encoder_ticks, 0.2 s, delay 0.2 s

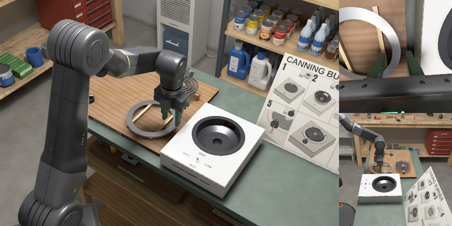R joints -40 34 84 0 63 5, 480 269 75, 0 -1 -100, 57 -82 0, 42. Torso joints 446. Base. Camera 164 -563 964, 25 67 -70, 94 -34 1
1591,2435,3000,2047,2762,2107,42,446,0,0,2048

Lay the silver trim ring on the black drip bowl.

1593,2440,2999,2047,2758,2105,42,446,0,0,2048
